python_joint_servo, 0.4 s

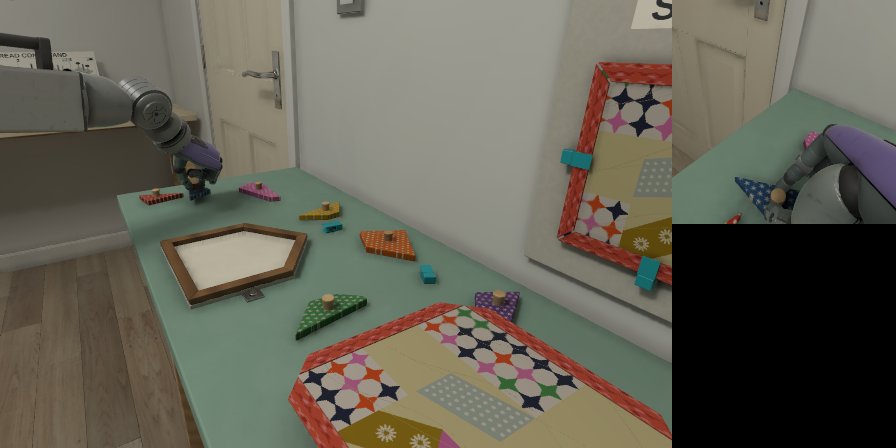R joints -34 82 124 21 -43 9, 601 473 36, -20 39 -90, 91 41 -3, 0, tips 16 37 121, 16 65 122, 7 33 78, -9 30 70, -17 31 62. Torso joints 596. Base. Camera 619 -396 299, 29 87 -40, 95 -32 0
arm.servo_j([-0.597, 1.435, 0.124, 0.360, -0.759, 0.162])
arm.gripper.move(0.000)
arm.move_thumb(0.016, 0.037, 0.121)
arm.move_index(0.016, 0.065, 0.122)
arm.move_middle(0.007, 0.033, 0.078)
arm.move_ring(-0.009, 0.030, 0.070)
arm.move_little(-0.017, 0.031, 0.062)
torso.move(0.596)
base.move(0.000, 0.000, 0.000)

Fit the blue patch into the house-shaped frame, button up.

arm.servo_j([-0.595, 1.512, 0.104, 0.256, -0.805, 0.318])
arm.move_thumb(0.016, 0.039, 0.121)
arm.move_index(0.016, 0.063, 0.122)
arm.move_ring(-0.009, 0.030, 0.069)
arm.move_little(-0.017, 0.031, 0.063)
